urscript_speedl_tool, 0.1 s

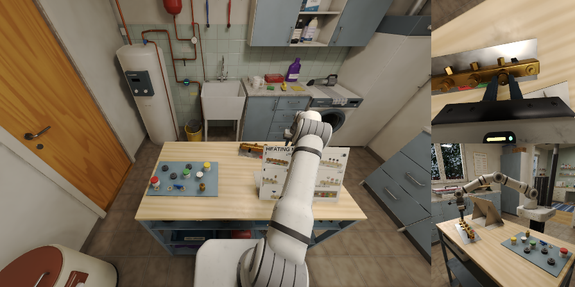R 480 652 688, 0 100 0, 95 0 -32, 22. Base. Head 0 42. Camera 753, 0 67 74, 100 0 0

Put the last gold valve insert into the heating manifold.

speedl(in_tool([-0.001, -0.001, 0.037, 0.00, 0.00, 0.00]), a=5)
rq_move(254)
set_base([0.000, 0.000, 0.00])
set_head([0.00, 0.00])
